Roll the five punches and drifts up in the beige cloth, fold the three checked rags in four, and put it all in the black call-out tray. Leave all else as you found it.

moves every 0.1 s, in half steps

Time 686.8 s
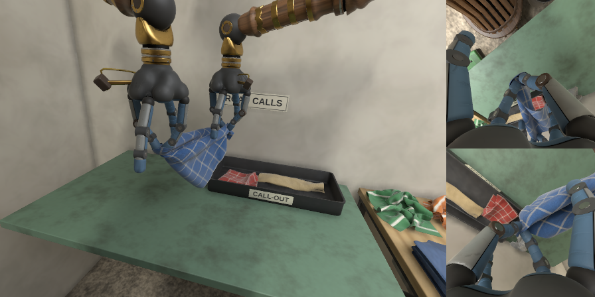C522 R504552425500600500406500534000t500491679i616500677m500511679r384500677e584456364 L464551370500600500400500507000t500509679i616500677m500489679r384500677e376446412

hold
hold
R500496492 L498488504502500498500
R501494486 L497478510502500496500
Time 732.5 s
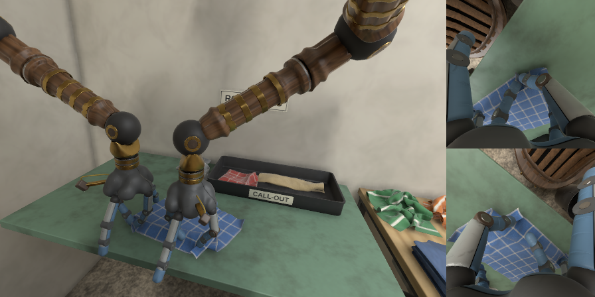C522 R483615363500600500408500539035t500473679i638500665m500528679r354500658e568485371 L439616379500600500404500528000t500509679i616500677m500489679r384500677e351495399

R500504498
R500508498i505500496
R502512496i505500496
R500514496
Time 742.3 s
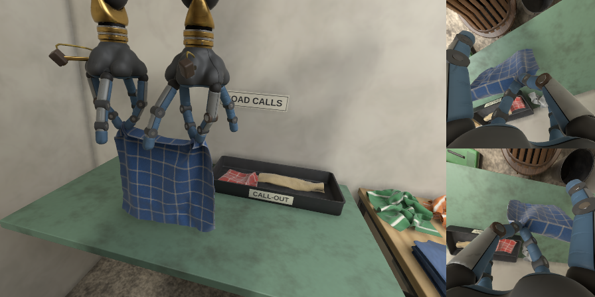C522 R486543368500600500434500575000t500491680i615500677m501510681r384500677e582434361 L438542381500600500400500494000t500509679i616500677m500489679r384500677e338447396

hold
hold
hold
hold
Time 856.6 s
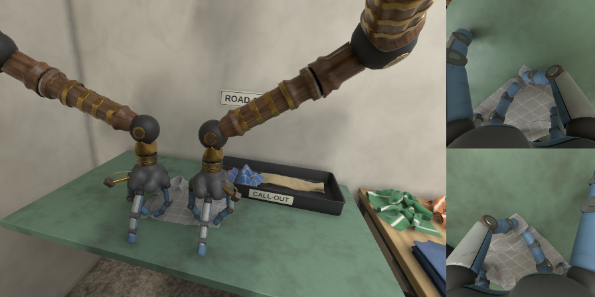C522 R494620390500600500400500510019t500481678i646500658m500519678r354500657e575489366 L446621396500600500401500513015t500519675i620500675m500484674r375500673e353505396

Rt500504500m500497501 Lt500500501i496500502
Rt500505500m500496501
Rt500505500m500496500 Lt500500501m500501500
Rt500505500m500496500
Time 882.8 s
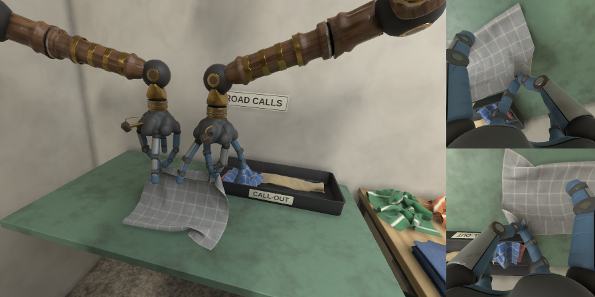C522 R496586406500600499446501584000t500492679i615500677m500511680r385500677e582473365 L450586418500600500401500487000t500506679i616500677m501486680r385500677e351486401

R513514545 L513514547
R513510545 L513510545
R512504537 L510504537
R509502525 L507500524
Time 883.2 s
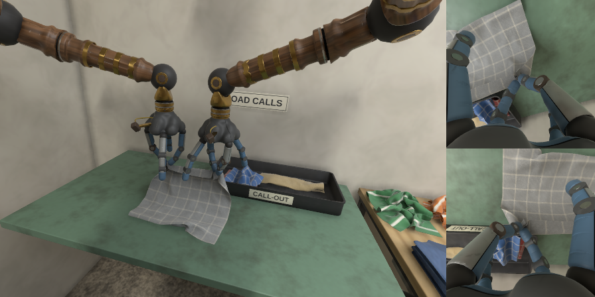C522 R498588415500600499446501584000t500492679i615500677m500511680r385500677e580476366 L452588427500600500401500487000t500506679i616500677m501486680r385500677e355487403

L503498510
hold
hold
R502498498
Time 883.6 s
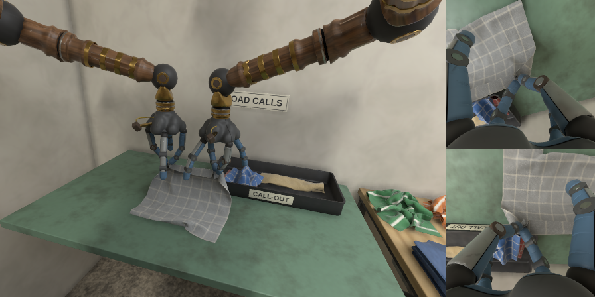C522 R498588416500600500446500584000t500492679i615500677m500511680r385500677e580476366 L453588428500600500401500487000t500506679i616500677m501486680r385500677e356488403

hold
hold
hold
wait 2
R502498504e494498504 L504500504e512496507
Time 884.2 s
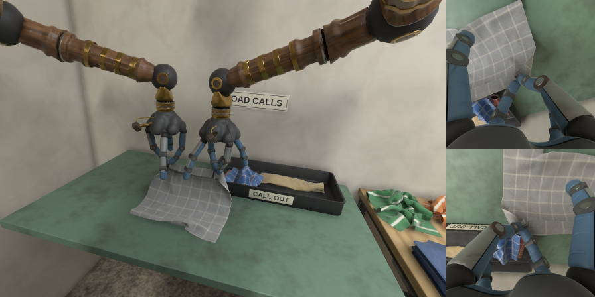C522 R499588416500600500446500584000t500492679i615500677m500511680r385500677e580476366 L453588428500600500401500487000t500506679i616500677m501486680r385500677e356488403

R505498514e492498506 L505500514
R509498527e488502507 L507498526
R510498535e490506505 L510498533
R512498539e488506507 L512498537
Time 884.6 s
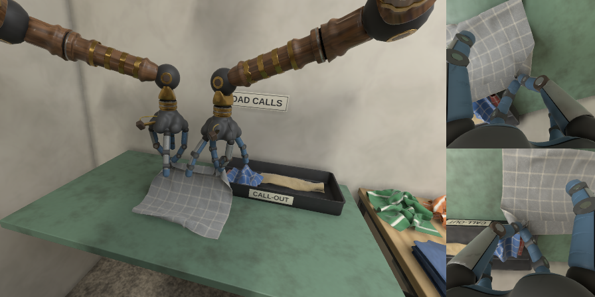C522 R500588422500600500446500584000t500492679i615500677m500511680r385500677e578475367 L454588434500600500401500487000t500506679i616500677m501486680r385500677e359486405

R512498537502500500500e488506507 L512498537
R510498529e490506505 L508498529500500500500
R507498516 L505498518
R504498506
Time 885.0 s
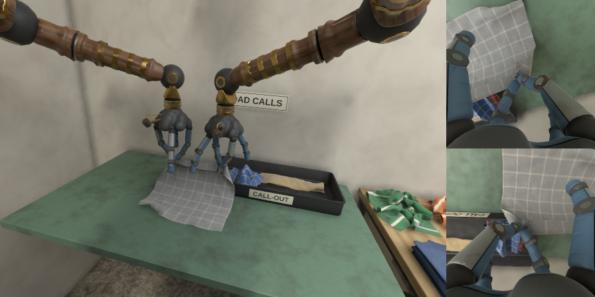C522 R502588429500600500446500584000t500492679i615500677m500511680r385500677e576476368 L456588440500600499401500487000t500506679i616500677m501486680r385500677e362487406

L502498500
R500498498
L500498498
hold
hold
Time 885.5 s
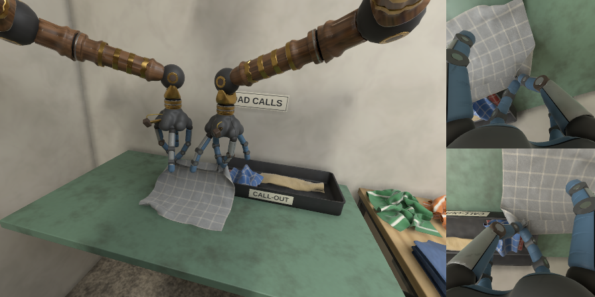C522 R502588430500600500446500584000t500492679i615500677m500511680r385500677e576476368 L456588441500600500401500487000t500506679i616500677m501486680r385500677e363487406

R500498498500502500500 L504498504500502500500
R502498498500504500500 L505496510500504500500
R502498498500506500500 L509496519500508502500
R502498498500508500500 L513496527502512502500
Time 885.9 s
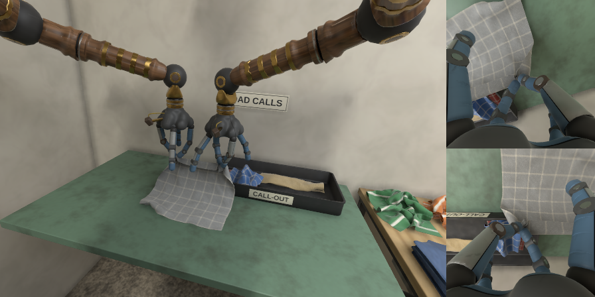C522 R502588430500600500449500586000t500492679i615500677m500511680r385500677e576476368 L458588445499600500400499492000t500506679i616500677m501486680r385500677e365486407

R504498500500508500500 L514496529502512500500
R504498500500508500500 L512496529500512500500
R502498498500506500500 L511496521500510500500
R502498498500504500500 L507496512502506500500
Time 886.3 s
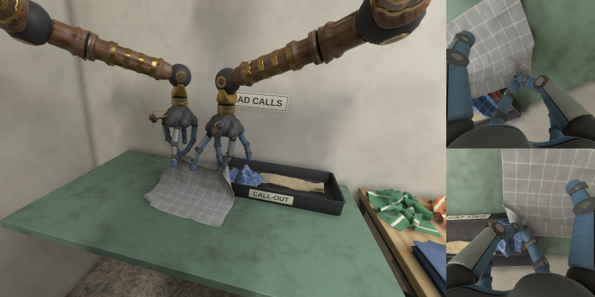C522 R503588430500600500453500588000t500492679i615500677m500511680r385500677e576477368 L460588450499600499400499499000t500506679i616500677m501486680r385500677e369486409

L504498506
hold
hold
hold
R504504496 L501504490
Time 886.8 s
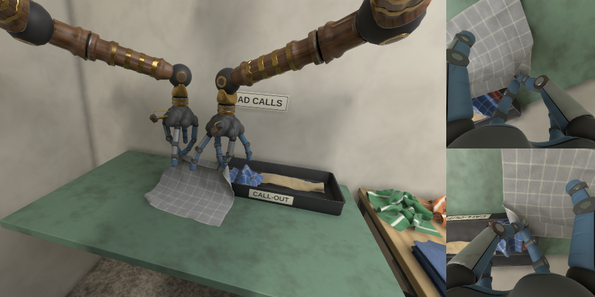C522 R503588430500600500454500589000t500492679i615500677m500511680r385500677e576477368 L460588451499600500400499500000t500506679i616500677m501486680r385500677e370486409

R506510494 L499510482500498498500e502504500
R506514492 L498514472
R505516488 L494516466500496500500
R497514478502502500500e498510500 L488514459
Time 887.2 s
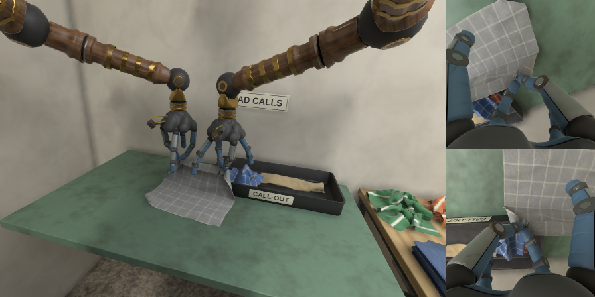C522 R504592428500600500454500589000t500492679i615500677m500511680r385500677e577479367 L460592445500600500400500498000t500506679i616500677m501486680r385500677e368488408

R490510467e500502500 L486510459
R486508459500500500500 L486508459
R486508457 L486510461
R486510459500498500500 L486512461500502500500
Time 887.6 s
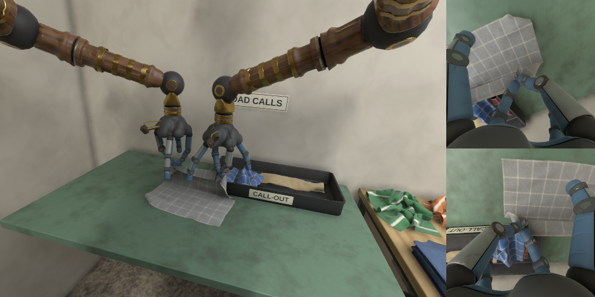C522 R501594420500600500454500589000t500492679i615500677m500511680r385500677e578479366 L456594437500600500400500498000t500506679i616500677m501486680r385500677e363489406

R486514459500496500500 L486514461
R486518459500494500500 L486514461498504500500e486508491
R484518459500492500500 L486516461e488506493
R486518461500490500500 L486520461500504500500
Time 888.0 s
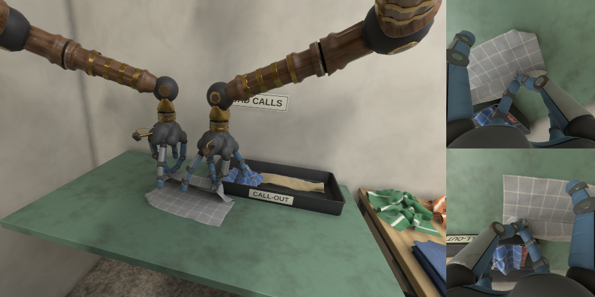C522 R497598412500600501450499586000t500492679i615500677m500511680r385500677e579481365 L453598429500600500400500501000t500506679i616500677m501486680r385500677e358491404

R486522461498490500500e494512502 L486522461500504500500
R488522465500490500500e490512503 L488520465500506500500
R490522467500486500500e492512502 L490522467500508500500
R492522469500482500500e492514502 L490522469500508500500
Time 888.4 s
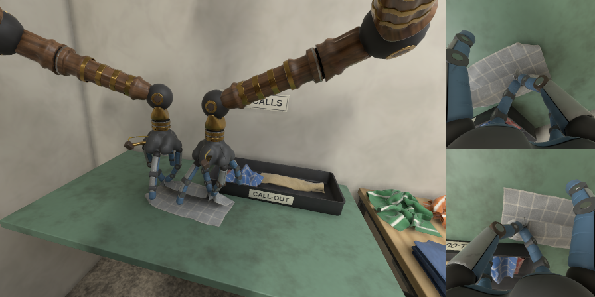C522 R495603405500600500441500581000t500492679i615500677m500511680r385500677e578483365 L450603421501600500400501506000t500506679i616500677m501486680r385500677e355493401

R492522471500480500500e494510502 L492522471500510502500
R491520473500478500500 L491520475500510502500
R493520476500478500500 L493520478500510500500
R493522478500478500500 L493520478500510500500
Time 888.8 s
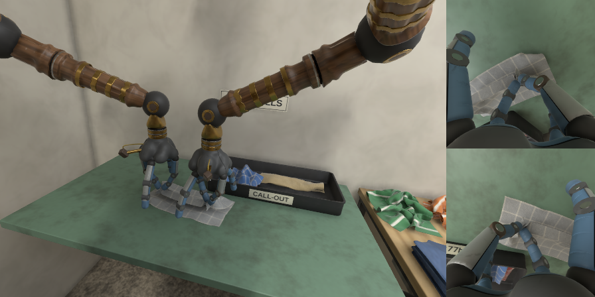C522 R493608400500600500430500572000t500492679i615500677m500511680r385500677e577485366 L449608417500600500401500513000t500506679i616500677m500486680r385500677e354496400

R493520482500478500500 L493520480500512500500
R495518484500478500500 L495518484500512500500
R497516486500478500500 L497516486500512500500
R497516488500478500500 L497518488500512500500
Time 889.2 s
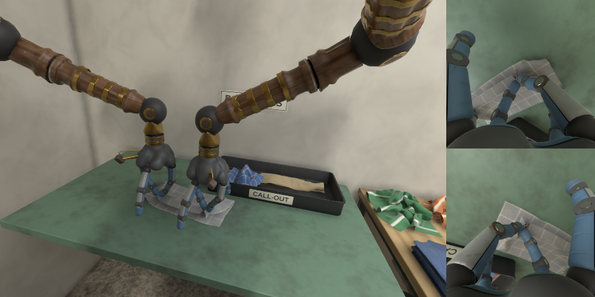C522 R491613397500600500418500557000t500492679i615500677m500511680r385500677e575487366 L447613413500600500403500523000t500506679i616500677m500486679r385500677e354497399

R497518490500478500500e488502507 L497518490500512500500
R499516490500478500500e488500507 L498514492500512500500
R498512494500478500500e492500506 L500512492500512500500
R500508496500484500500e494502504 L500508494500510500500
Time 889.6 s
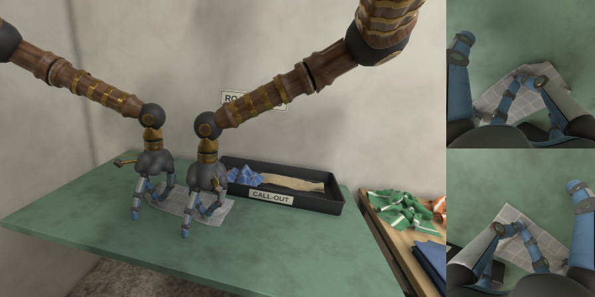C522 R491616395500600500410500544000t500492679i615500677m500511680r385500677e573487368 L447616412501600500405501531000t500506679i616500677m500486679r385500677e354498399

R500506496500490500500e496502502 L500504496500508500500
R502502496500494500500e496500502
hold
R500498498
hold
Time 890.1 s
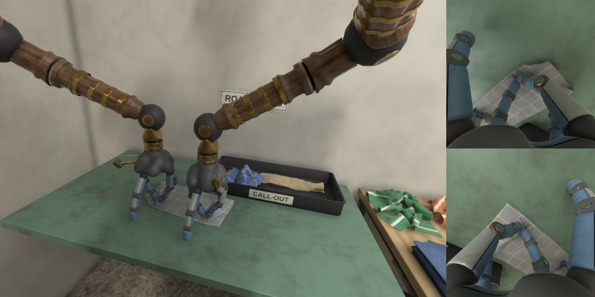C522 R491617395500600500408500539000t500492679i615500677m500511680r385500677e572487368 L447617412501600500406501534000t500506679i616500677m500486679r385500677e355498399

L500500498
R500502498 L500502496
R500506496500498502500 L500506494502502500500
R500506494 L500508494
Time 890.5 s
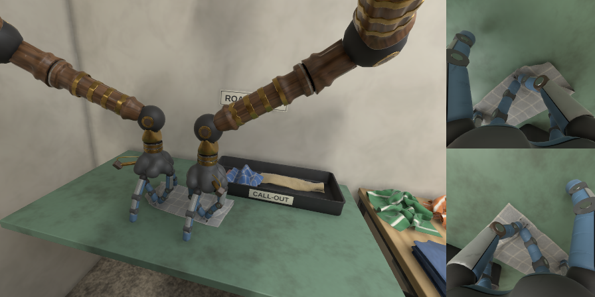C522 R491618395500600500408500538000t500492679i615500677m500511680r385500677e572488368 L447617412501600500406501534000t500506679i616500677m500486679r385500677e355498399

R500506494500496500500 L500508496500502502500
R500506496 L500506496500502502500
R500506496500498500500 L500506496
R500504496 L500504496
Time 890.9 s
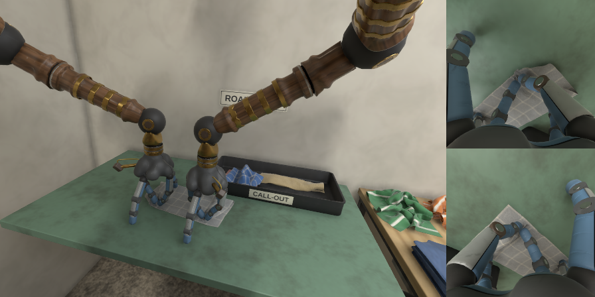C522 R490619394500600500407500536000t500492679i615500677m500511680r385500677e572489368 L447619411500600500407500536000t500506679i616500677m500486679r385500677e355499399

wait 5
R502500498
hold
hold
hold
R500502498 L500500498
hold
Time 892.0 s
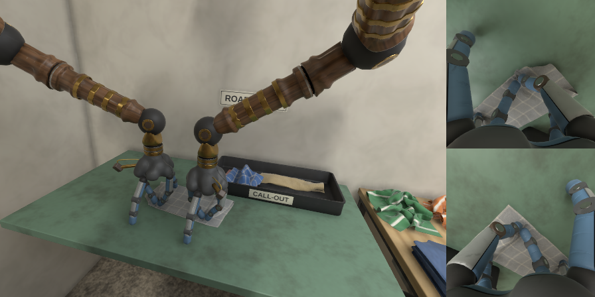C522 R491620394500600500407500536000t500492679i615500677m500511680r385500677e572489368 L446620411500600500407500536000t500506679i616500677m500486679r385500677e355500399

L500502498
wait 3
R502500498i501500500r499500500 Lm500517490r499500500
R504500496t500508495i508500497m500487492r492500496 L498502500t500492495i508500496m500514493r492500496
Rt500502498i520500489m500494496r480500489 L496502500t500500498i517500491m500507497r483500491
R506500496t500495500i523500486m500503499r478500486 L494502500t500509499i523500487m500499499r474500484
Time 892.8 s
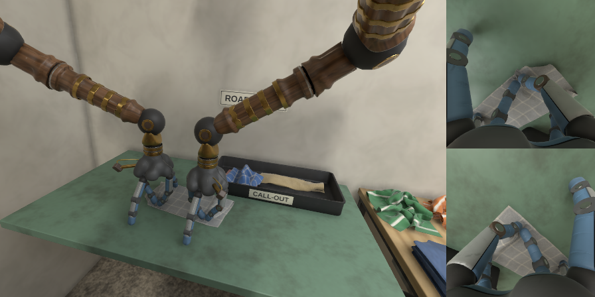C522 R491619394500600500407500536000t500491679i623500674m500511680r377500674e572489368 L446620411500600500407500536001t500507679i623500674m500487679r378500674e355500399

R506500496t500497500i520500487m501501499r479500486 L494502500t500505499i522500485m500502499r480500487
R506500496t500492500i515500489m501506500r485500489 L494500502t500510500i515500489m500495500r485500488
R504500496t500497500m501503500r492500494 L494498502t500504500i509500493m500497500r493500494
R504500496t500494500m500507499r496500497 L494500502t500508500m500490500
